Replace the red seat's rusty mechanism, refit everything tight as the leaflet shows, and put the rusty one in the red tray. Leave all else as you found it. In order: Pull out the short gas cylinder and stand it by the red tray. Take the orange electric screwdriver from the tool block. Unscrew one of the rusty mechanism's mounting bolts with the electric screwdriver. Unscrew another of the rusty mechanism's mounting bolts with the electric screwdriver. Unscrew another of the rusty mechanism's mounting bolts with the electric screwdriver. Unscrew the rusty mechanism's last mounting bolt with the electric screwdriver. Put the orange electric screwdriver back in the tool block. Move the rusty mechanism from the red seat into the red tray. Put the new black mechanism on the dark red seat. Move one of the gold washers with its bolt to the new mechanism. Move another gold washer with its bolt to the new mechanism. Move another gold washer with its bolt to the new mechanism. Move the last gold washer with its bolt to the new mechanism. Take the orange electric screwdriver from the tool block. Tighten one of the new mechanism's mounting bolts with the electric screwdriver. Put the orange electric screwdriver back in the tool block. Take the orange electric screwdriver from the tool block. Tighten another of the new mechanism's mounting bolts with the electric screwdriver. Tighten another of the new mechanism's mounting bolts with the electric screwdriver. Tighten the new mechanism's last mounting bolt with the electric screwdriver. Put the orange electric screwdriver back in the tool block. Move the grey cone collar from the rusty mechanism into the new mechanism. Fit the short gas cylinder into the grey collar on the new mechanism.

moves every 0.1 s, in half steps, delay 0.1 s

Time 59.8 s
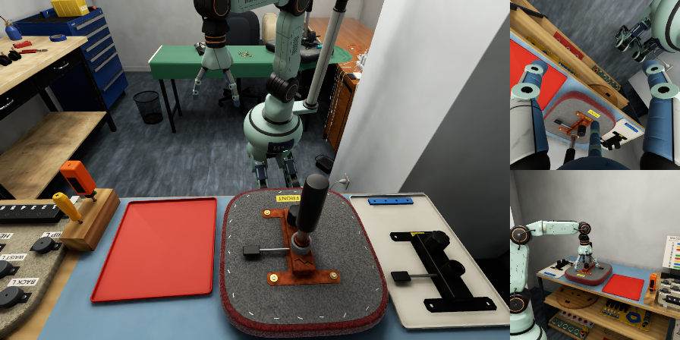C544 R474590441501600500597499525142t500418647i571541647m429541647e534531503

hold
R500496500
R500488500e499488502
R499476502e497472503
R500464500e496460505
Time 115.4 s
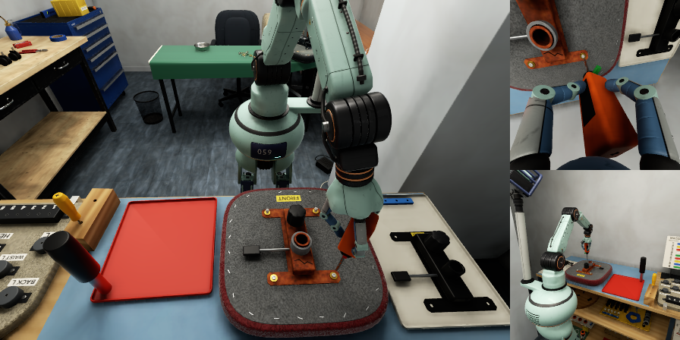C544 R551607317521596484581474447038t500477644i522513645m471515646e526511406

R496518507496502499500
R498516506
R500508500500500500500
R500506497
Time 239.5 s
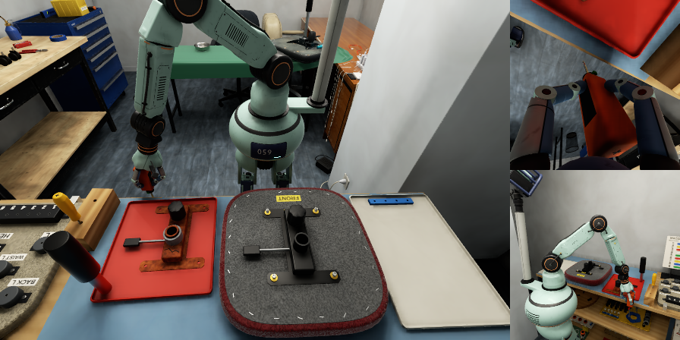C544 R404659407472596497404472499038t500478645i521513646m470518646e458522425

hold
hold
R500468500502500501500
R499436502
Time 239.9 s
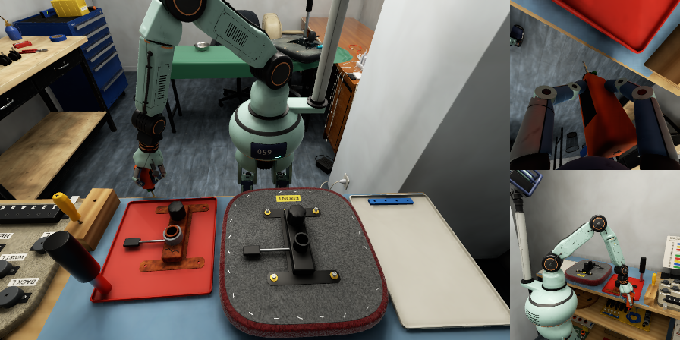C544 R404659409472596498404472499038t500478645i521513646m470518646e457521426

R499412502
R500400500
R506396499500498500500
R514400496502490501500
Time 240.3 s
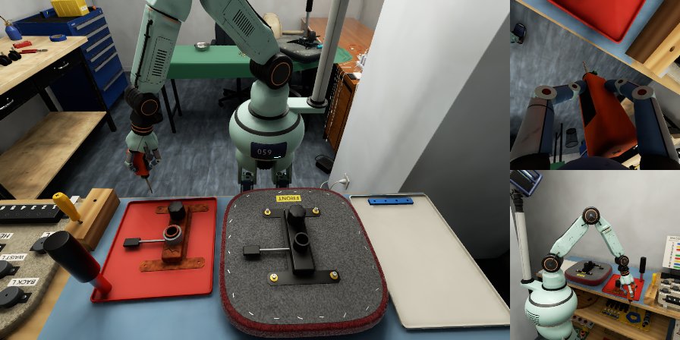C544 R404639409472596497404472499038t500478645i521513646m470518646e466510432

R538416485502472501500
R563442477501456498500
R576462472501448498500
R580474470502444501500t501521489i466486478
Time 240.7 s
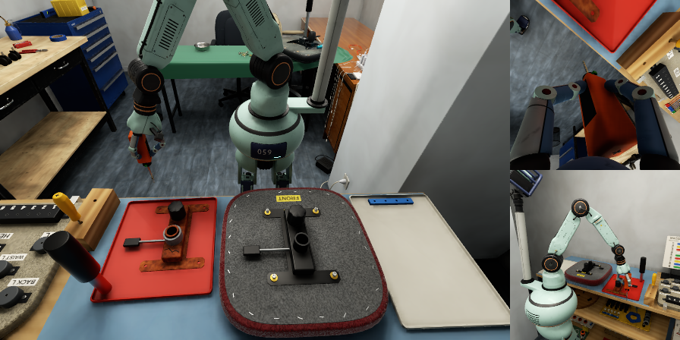C544 R414623405473596491407472476038t500478645i521513646m470518646e480499438

R581480469502442501500
R580482470501442498500
R581482469501442498500
R580482470501444498500
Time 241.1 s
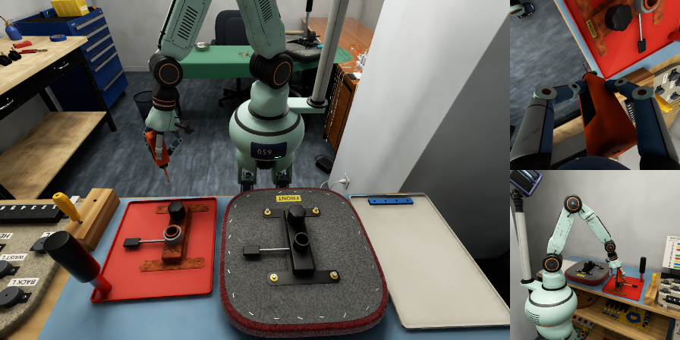C544 R432619398479596481426471439038t500478645i521513646m470518646e491494442

R580482470501444498500
R581480469498442499500
R581480469498442499500
R579482467501442498500
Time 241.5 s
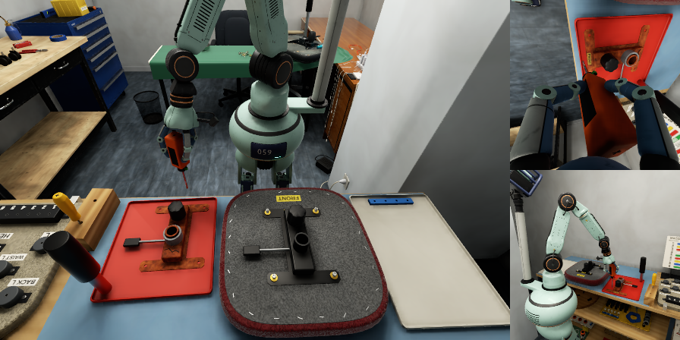C544 R450615391489596474458471414038t500478645i521513646m470517646e500491445

R578482469501442498500
R579480467500442500500
R582480467500442500500t501521490m536484482
R579482467501442498500
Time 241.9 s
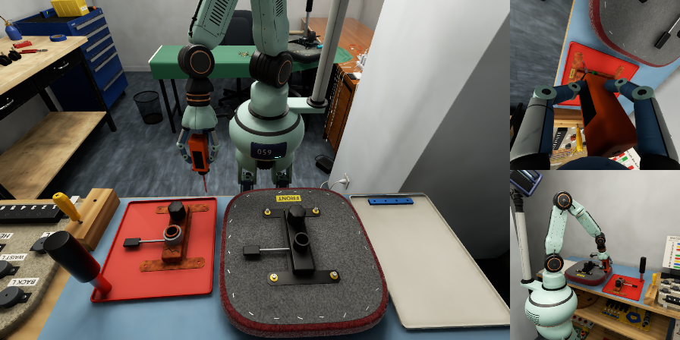C544 R467611383500596472498472404038t500478645i521513646m470517646e506489448

R579486467500442497500
R578488466500444497500t501521490i466487479m536484481
R581490466500444500500
R581490466500442500500
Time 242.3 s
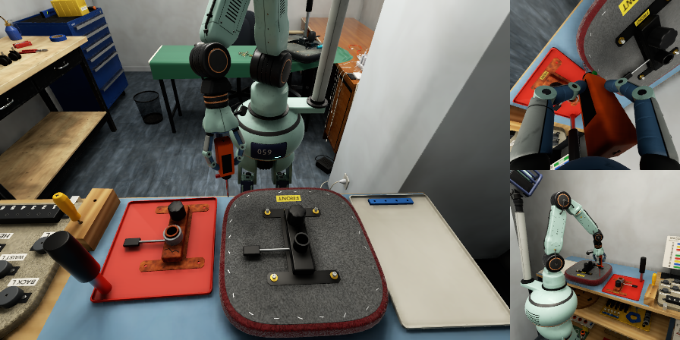C544 R485608376512596475538472412039t500478645i521513646m470518646e509489448

R579490467500442497500
R577492468500444497500
R568492471500450500500
R560494475500458500500
